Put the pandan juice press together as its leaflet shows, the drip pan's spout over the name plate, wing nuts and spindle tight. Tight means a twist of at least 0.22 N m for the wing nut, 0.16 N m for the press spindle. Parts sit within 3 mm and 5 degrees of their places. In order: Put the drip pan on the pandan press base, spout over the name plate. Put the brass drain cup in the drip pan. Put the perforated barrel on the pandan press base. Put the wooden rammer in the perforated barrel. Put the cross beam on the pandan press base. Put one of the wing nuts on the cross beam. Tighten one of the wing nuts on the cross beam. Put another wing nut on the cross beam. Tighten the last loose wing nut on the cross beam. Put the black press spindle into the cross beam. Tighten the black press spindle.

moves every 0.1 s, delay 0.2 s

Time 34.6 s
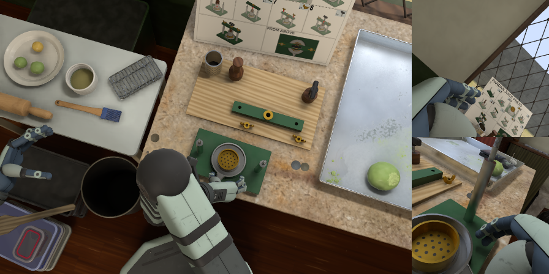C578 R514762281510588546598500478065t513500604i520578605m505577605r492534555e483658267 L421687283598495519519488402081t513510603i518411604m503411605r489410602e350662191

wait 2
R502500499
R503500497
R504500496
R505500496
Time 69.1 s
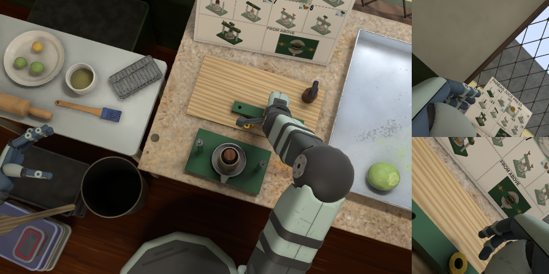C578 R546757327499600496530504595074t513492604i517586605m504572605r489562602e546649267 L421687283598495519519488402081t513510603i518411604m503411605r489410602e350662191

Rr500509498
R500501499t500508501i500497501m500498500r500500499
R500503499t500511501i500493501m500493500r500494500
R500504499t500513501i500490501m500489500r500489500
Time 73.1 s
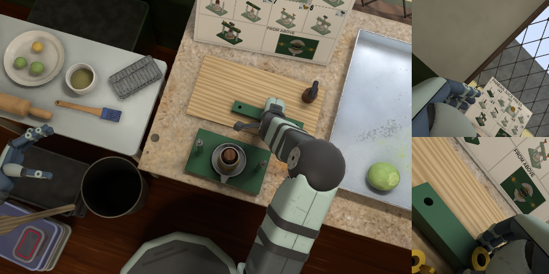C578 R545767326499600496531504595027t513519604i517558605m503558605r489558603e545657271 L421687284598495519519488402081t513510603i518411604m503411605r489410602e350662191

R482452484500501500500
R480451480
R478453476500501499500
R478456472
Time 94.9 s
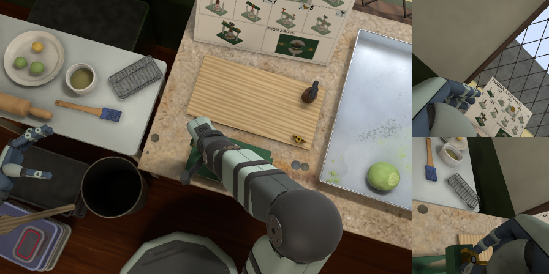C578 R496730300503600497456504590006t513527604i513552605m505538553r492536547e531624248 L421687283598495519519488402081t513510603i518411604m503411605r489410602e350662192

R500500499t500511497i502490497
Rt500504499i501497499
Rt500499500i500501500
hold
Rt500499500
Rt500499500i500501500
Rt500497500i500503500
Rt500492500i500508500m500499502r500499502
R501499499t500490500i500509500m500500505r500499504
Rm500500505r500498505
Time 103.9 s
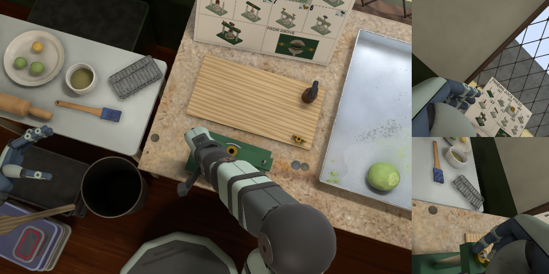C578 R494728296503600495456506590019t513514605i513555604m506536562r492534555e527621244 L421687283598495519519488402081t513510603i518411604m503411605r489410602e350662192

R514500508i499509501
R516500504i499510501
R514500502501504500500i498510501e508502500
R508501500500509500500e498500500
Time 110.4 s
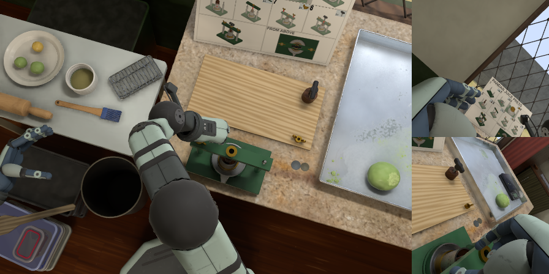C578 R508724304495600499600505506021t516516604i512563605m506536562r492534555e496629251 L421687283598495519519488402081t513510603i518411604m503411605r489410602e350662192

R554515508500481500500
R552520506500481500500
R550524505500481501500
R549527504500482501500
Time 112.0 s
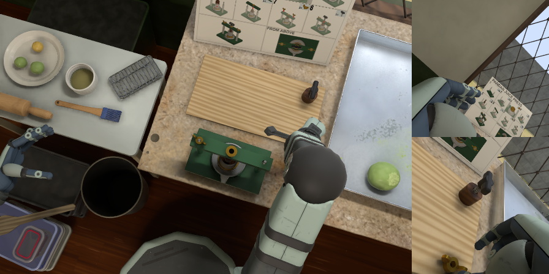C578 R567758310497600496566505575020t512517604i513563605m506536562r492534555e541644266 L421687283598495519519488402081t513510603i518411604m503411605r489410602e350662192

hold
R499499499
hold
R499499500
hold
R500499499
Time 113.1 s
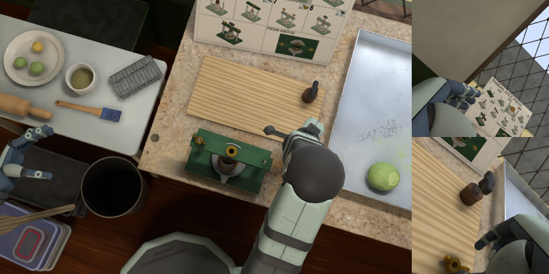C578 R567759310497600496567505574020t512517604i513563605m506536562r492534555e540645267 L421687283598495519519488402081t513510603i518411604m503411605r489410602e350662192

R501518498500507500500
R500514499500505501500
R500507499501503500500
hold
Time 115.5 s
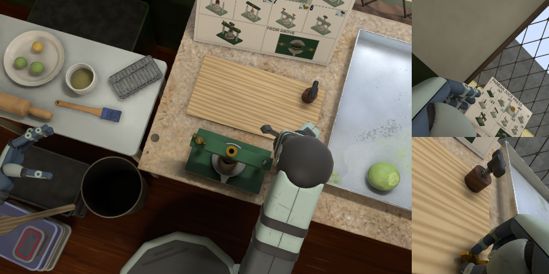C578 R567768310496600496575506566005t513527604i513553605m506536559r492534553e539653272 L421687283598495519519488402081t513510603i518411604m503411605r489410602e350662192

Rt501506498i501495499r500500498
Rm500500497r500500498
R500495499500498500500i501495499r500500498
R499490498500496500500t501506499m500501498r500501498
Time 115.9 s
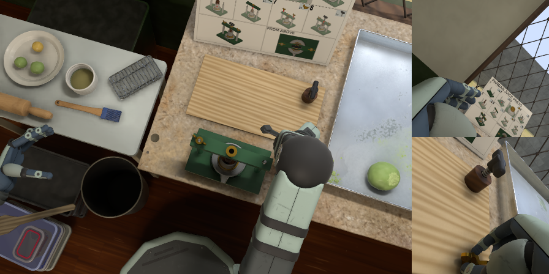C578 R567768310496600496575506566006t513527604i513553605m506537556r492534551e539653272 L421687283598495519519488402081t513510603i518411604m503411605r489410602e350662191

R498479497500491500500t501505499
R496469495500486500500
R493463492500483500500
R490462490500481500500
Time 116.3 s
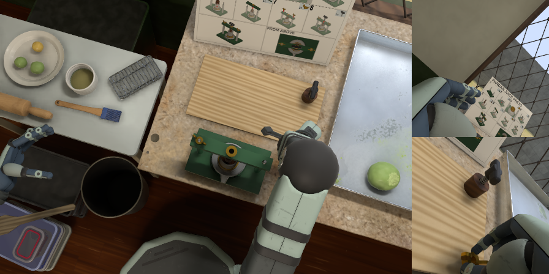C578 R566760309496600496567506574006t513527604i513554605m506537554r492535549e540646267 L421687284598495519519488402081t513510603i518411604m503411605r489410602e350662191

R487462489500481500500
R486463488500481500500
R484465486500481501500
R481466485500481501500e488474473
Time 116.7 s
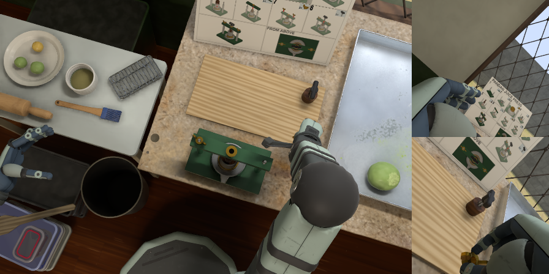C578 R562747305498600495547505588006t513527604i513553605m506537554r492535549e541635258 L421687283598495519519488402081t513510603i518411604m503411605r489410602e350662191

R479469483500481500500e475477479
R477471483499481500500r500501500e469481482
R474474482499481501500e470484483
R473476481500481501500t501507498i501493498e470487485
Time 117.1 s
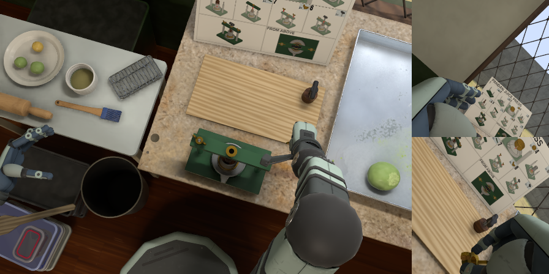C578 R554733299499600495521505598006t513527604i513553605m506537554r492535549e537624247 L422687283598495519519488402081t513510603i518411604m503411605r489410602e350662192

R472481480500481501500t501508498i501492498r500500499e470490488
R472485480500482500500t501510497i501490497m500500499e471494491
R476490483500485500500t501511497i501489497e476497494
R483495488500490501500t502512496i502488496r499501499e484499498
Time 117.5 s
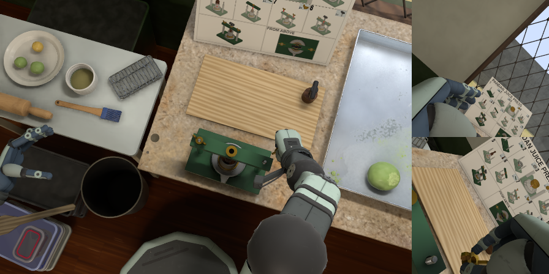C578 R541723290501600495490505599006t513527604i513553605m506538554r492536548e521618239 L421687283598495519519488402081t513510603i518411604m503411605r489410602e350662192

R491498493499495501500t501512496m500500499
Rt501508498i501492498
Rt500505499i500495499
Rm500500501r500499501
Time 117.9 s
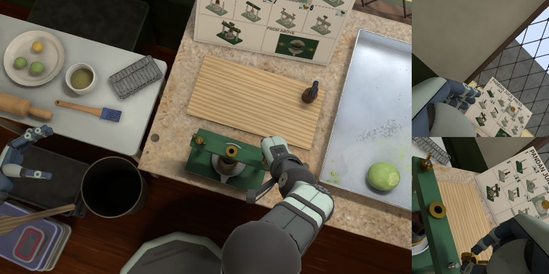C578 R535722287501600495481505598005t513527604i513553605m506537553r491536547e516617238 L421687283598495519519488402081t513510603i518411604m503411605r489410602e350662192

hold
Ri501494498
R501500499
hold
hold
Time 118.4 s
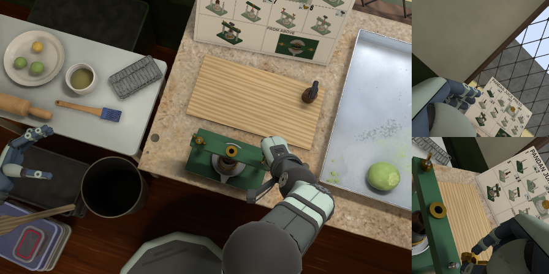C578 R536722287501600494481506598006t513527604i513553605m506537554r491536548e516617238 L421687283598495519519488402081t513510603i518411604m503411605r489410602e350662192

R501500499
R501501499
R501502499501500499500e495503507
R500503498e491505510
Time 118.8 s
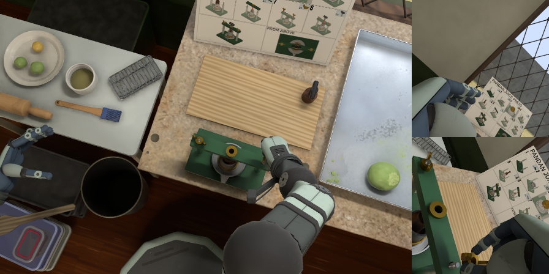C578 R536722287501600494481506598006t513527604i513553605m506537554r491536548e517617238 L421687283598495519519488402081t513510603i518411604m503411605r489410602e350662192

R500504498e491505511
R500505499501499499500e495505509
R501505499e498504507
R501505498501500499500e499503505
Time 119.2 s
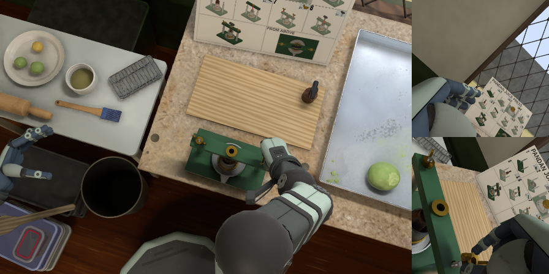C578 R536724287502600496480505598006t513527604i513553605m506537554r491536548e514619242 L421687283598495519519488402081t513510603i518411604m503411605r489410602e350662192

R501504498e500502505
R500504498500500499500e501502505
R500504499e501502505
R500504499
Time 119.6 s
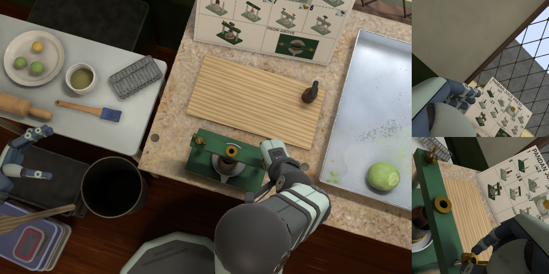C578 R536726287503600496481504598006t513527604i513553605m506537554r491536548e514620243 L421687283598495519519488402081t513510603i518411604m503411605r489410602e350662192

R501504499
R501503499
R501503499
R500503499
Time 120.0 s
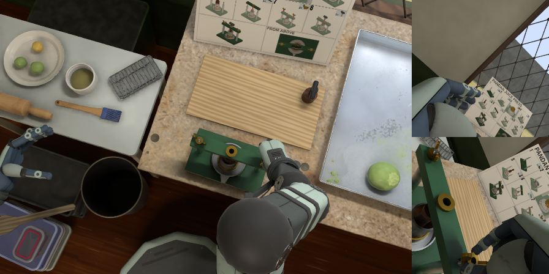C578 R536728287504600496480505598006t513527604i513553605m506537554r491536548e515621245 L421687283598495519519488402081t513510603i518411604m503411605r489410602e350662192

R500504499
R501504499
R501504499
R501503500
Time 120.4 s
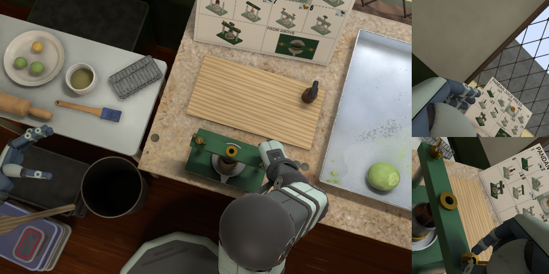C578 R536729287504600496480505598006t513527604i513553605m506537554r491536548e516621246 L421687283598495519519488402081t513510603i518411604m503411605r489410602e350662192

R501503500t501507498m500500501
R501499499t501508497i501494498
Rm500500499
Ri501493498r500501499
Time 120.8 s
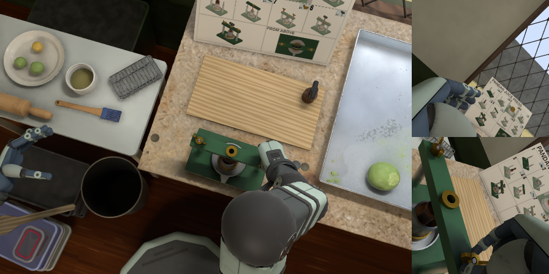C578 R536730287504600496480504598006t513526604i513553605m506537554r491536548e516622247 L421687283598495519519488402081t513510603i518411604m503411605r489410602e350662192

Rt501508498
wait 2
Rt500505499i500496499
Rt500501500i500499500
Rt500499500i500501500
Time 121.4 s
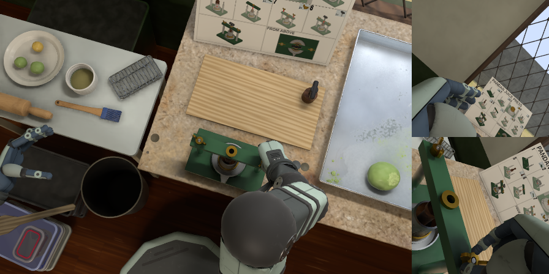C578 R536730287504600496480504598009t513525604i513554605m506537553r491536547e516622247 L421687283598495519519488402081t513510603i518411604m503411605r489410602e350662192

hold
Rt500499500i500501500
Ri500501500
Rt500496500i500504500
Rt500491500i500508500m500499503r500499503
Rt500491500i500508500m500500505r501498505
Rm500500506r501498505
Ri500503500m499500505r500499505
Rm499500504r500499504
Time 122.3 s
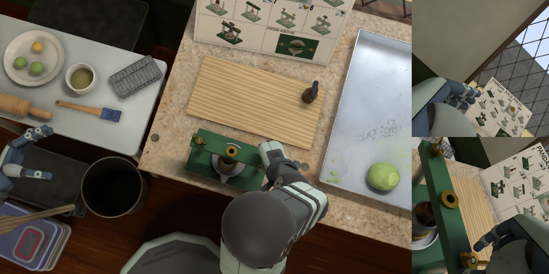C578 R536730287504600496480504598018t513518605i513561605m506537555r491535549e516622247 L421687283598495519519488402081t513510603i518411604m503411605r489410602e350662192

R501499500m500500503
R502499502500500501500m500500502
R504498505
R505498507499500502500
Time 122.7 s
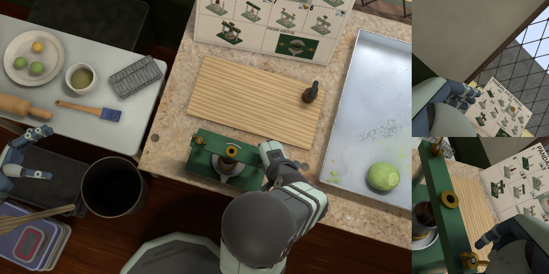C578 R536730287504600496480504598023t513515604i513564605m505537561r492534555e517622247 L421687283598495519519488402081t513510603i518411604m503411605r489410602e350662192

R504498506499500502500
R499499502
R493499499500500501500
R487500500
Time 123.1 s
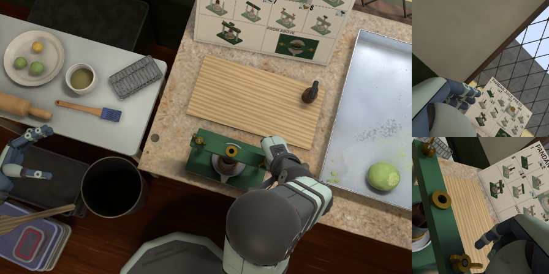C578 R537729290501600495480505598023t513515604i513564605m505537562r492534555e518622248 L421687283598495519519488402081t513510603i518411604m503411605r489410602e350662192

R485500504
R487500509
R490500513t501502500
R496500516
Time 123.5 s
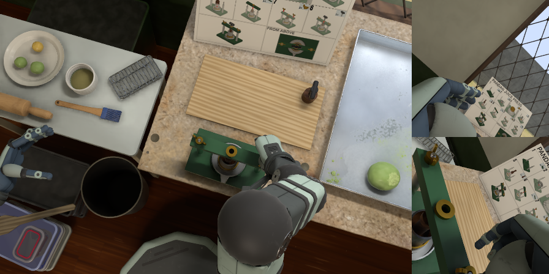C578 R532729291501600495480505598026t511512605i513564605m505537562r492534555e513623248 L421687283598495519519488402081t513510603i518411604m503411605r489410602e350662192

R502500516t502505500
R509500514t502507499
R514500510t500507499
R518499504t499507499
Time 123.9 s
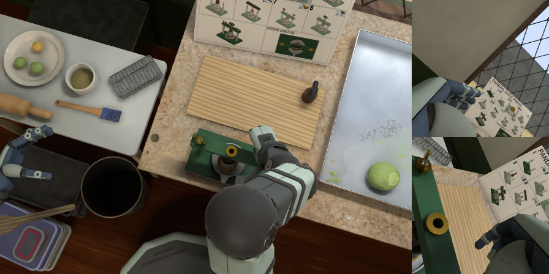C578 R531729296501600495480505598028t513510605i513564605m505537562r492534555e512624250 L421687283598495519519488402081t513510603i518411604m503411605r489410602e350662192

R518499497
R516499491t497502500
R511500486t496499500
R506500483
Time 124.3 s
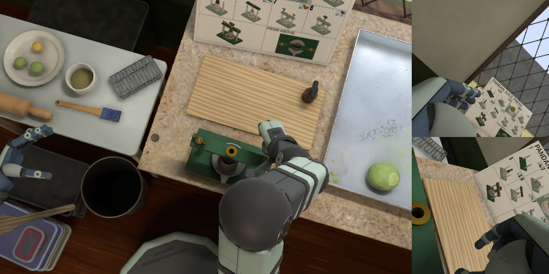C578 R537729298501600495480505598019t515519604i513564605m505537562r492534555e518624251 L421687283598495519519488402081t513510603i518411604m503411605r489410602e350662192

R500500483t496496501
R494500484t497494501
R489500487t498492501
R485500492t500491501
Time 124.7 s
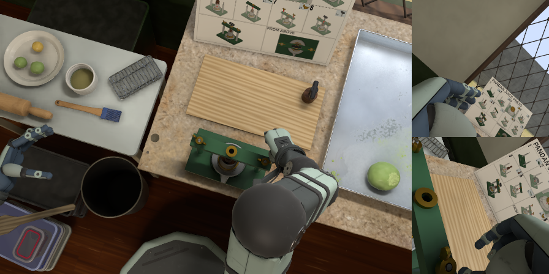C578 R539729293501600495480505598017t512521604i513564605m505537562r492534555e520623249 L421687283598495519519488402081t513510603i518411604m503411605r489410602e350662192

R483500498
R483500504t505494501
R485500510t507497500
R490500515t509500500
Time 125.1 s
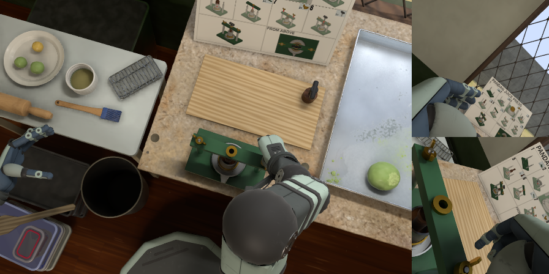C578 R535730290501600495480505598025t507513604i513564605m505537562r492534555e516622248 L422687283598495519519488402081t513510603i518411604m503411605r489410602e350662192

R497500517t509505500
R504500517t507508500
R510500514t504510500
R515500508t501511500e507505508
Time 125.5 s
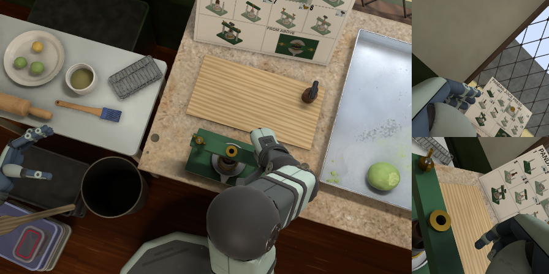C578 R531730296501600495480505598032t515505604i513564605m505537562r492534555e512624250 L421687283598495519519488402081t513510603i518411604m503411605r489410602e350662192

R517499502t498510500e510503505
R516499496t496508499
R515499490t494505499
R510500485t493502499
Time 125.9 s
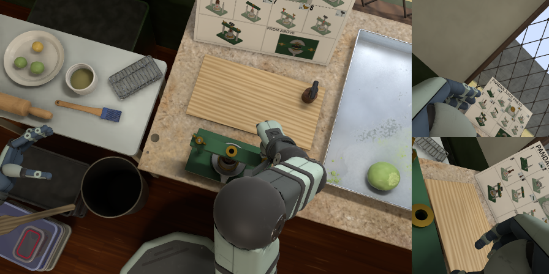C578 R536730298501600495480505598022t519516605i513564605m505537562r492534555e516625252 L421687283598495519519488402081t513510603i518411604m503411605r489410602e350662192

R504500483t493499500
R497500483t494496501
R492500485t496494501
R487500489t497492501
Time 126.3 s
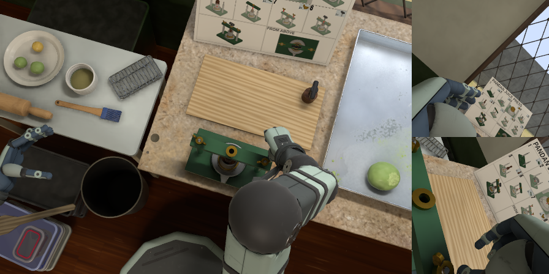C578 R539730293501600495480505598015t513523603i513564605m505537562r492534555e519623249 L421687283598495519519488402081t513510603i518411604m503411605r489410602e350662192

R484501494t500490501
R482501500t503489501
R483501505t506490502
R487501511t509492502
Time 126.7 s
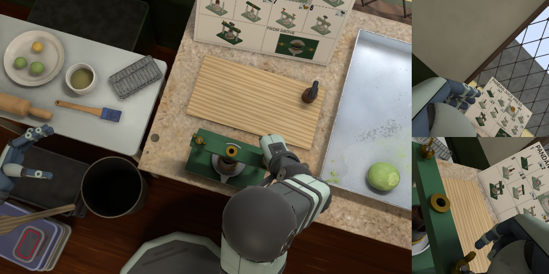C578 R535730290501600495480505598019t505519603i513564605m505537562r492534555e514623248 L422687283598495519519488402081t513510603i518411604m503411605r489410602e350662192

R491501514t513496502
R497501515t517502501
R502501514t518509501
R508501511t516514501
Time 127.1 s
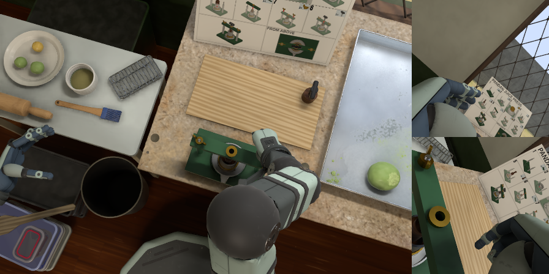C578 R532730295502600495480506598036t503502604i513564605m505537562r492534555e511624250 L422687283598495519519488402081t513510603i518411604m503411605r489410602e350662192

R511501509t513519500
Rt508523499
Rt504527499
R500501504t502530498
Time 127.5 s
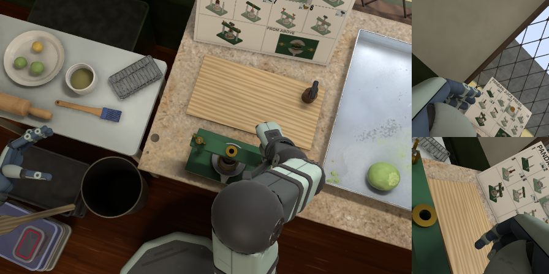C578 R536729298501600494480506598041t521497604i513564605m505537562r492534555e514625252 L421687283598495519519488402081t513510603i518411604m503411605r489410602e350662192

Rt500532497
Rt499535496
Rt498537495
Rt497539494
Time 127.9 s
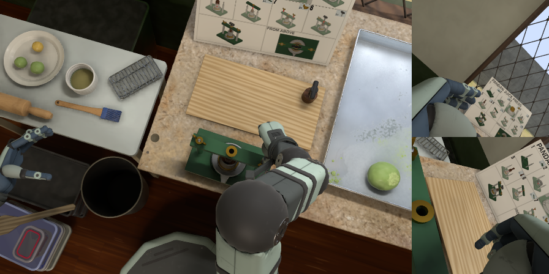C578 R536729297501600493480507598039t522499604i513564605m505537562r492534555e515625252 L421687283598495519519488402081t513510603i518411604m503411605r489410602e350662192

R501502506t496541493
R506502504t496542491
R511502501t495543490
R512502497t494541490
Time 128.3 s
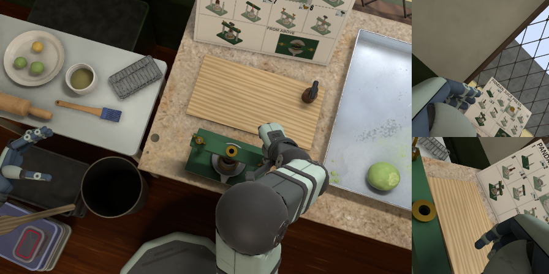C578 R536729296501600493480507598035t521503604i513564605m505537562r492534555e515625252 L421686282598495519519489402081t513510603i518411604m503411605r489410602e350662192

R510502493t491538489
R504503491t491533490
R497503491t490526490
R492502494t491520492
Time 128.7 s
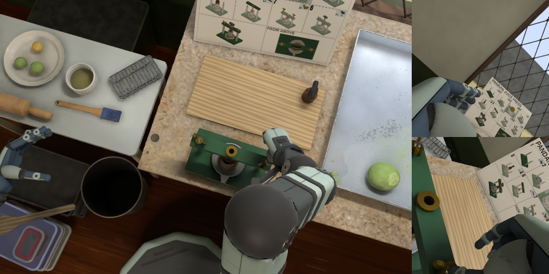C578 R539729292500600493480507598016t519522603i513564605m505537562r492534555e519624250 L421687283598495519519488402081t513510603i518411604m503411605r489410602e350662192

R487502498t492514494
R485501503501500500500t496509497
R484501507t500505499
R485501513t503503500e483506506
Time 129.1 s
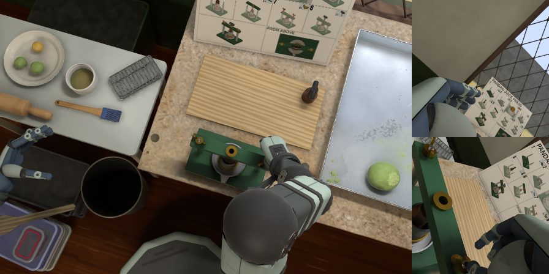C578 R535730289501600494481506598006t505532599i513564605m505537562r492534555e515623248 L421687283598495519519488402081t513510603i518411604m503411605r489410602e350662192

R488501517t507503501
R493502519t511505501
R499502518t515509501
R506502516t518514501
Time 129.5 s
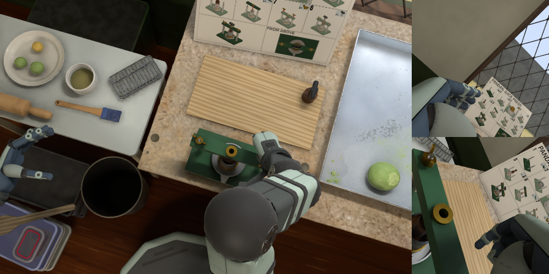C578 R532730293502600494481506598022t496516602i513564605m505537562r492534555e510625250 L422687283598495519519488402081t513510603i518411604m503411605r489410602e350662192

R511502513t521519500
R514502508t520523499
R515503502t516526498
R513503496t511529497
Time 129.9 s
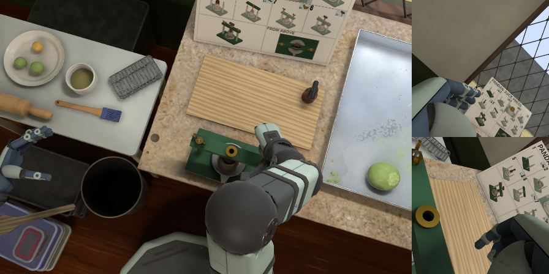C578 R535729297502600494481507598035t509503605i513564605m505537562r492534555e513625252 L421687283598495519519488402081t513510603i518411604m503411605r489410602e350662192

R510504491t506529496
R505504488t504526496
R499505487t502522495
R493505488t500516496
